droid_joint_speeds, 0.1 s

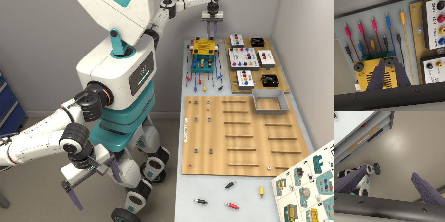R joints 82 112 -53 124 -70 112 -139, 219 -470 229, 0 0 -100, -40 -92 0, 128. L joints 70 101 -73 52 95 -89 -123, 202 786 102, 0 0 -100, 97 26 0, 25. Torso joints 368. Base. Camera 640 -770 993, -33 64 -69, 91 41 -6

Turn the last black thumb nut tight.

[0.00, 0.00, 0.00, 0.00, 0.00, 0.00, 0.00, 0.00, -0.03, -0.01, 0.02, -0.02, 0.01, 0.00, -2.08, 0.69, 0.000, 0.000, 0.000, 0.00]
